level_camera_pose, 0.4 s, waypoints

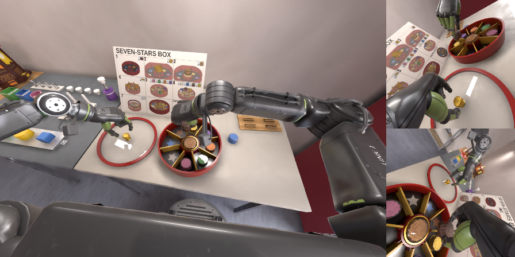R -30 392 313, 7 94 33, -98 1 18, 23, tips 15 20 125, 14 72 125, 7 44 68, -10 41 61, -22 40 55. L -293 442 315, 2 100 0, -84 1 -54, 26, tips 15 -18 125, 15 -75 126, 6 -43 74, -10 -40 66, -21 -39 59. Base. Camera 504, 0 80 60, 100 0 0
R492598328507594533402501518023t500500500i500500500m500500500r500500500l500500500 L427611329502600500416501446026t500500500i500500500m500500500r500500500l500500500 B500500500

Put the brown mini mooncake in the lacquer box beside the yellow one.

R483604334512594532406500534008t500504499i500496499m500500501l500499500 L427610329501600501417501445026r500500499
